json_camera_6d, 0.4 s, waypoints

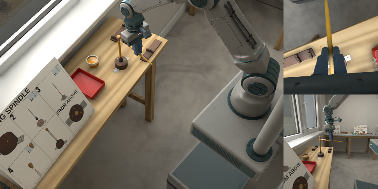R -16 -180 1456, 10 64 76, -75 55 -37, 9. Base. Camera 1276, -1 -56 -83
{"arm": {"position": [-0.016, -0.180, 1.456], "rotation": [0.653, 0.537, -0.534, -0.751, 0.548, -0.368], "gripper": 0.009}, "base": [0.000, 0.000, 0.000]}

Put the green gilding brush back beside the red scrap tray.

{"arm": {"position": [0.012, -0.275, 1.467], "rotation": [0.863, 0.337, -0.377, -0.493, 0.725, -0.481], "gripper": 0.000}, "base": [0.000, 0.000, 0.000]}
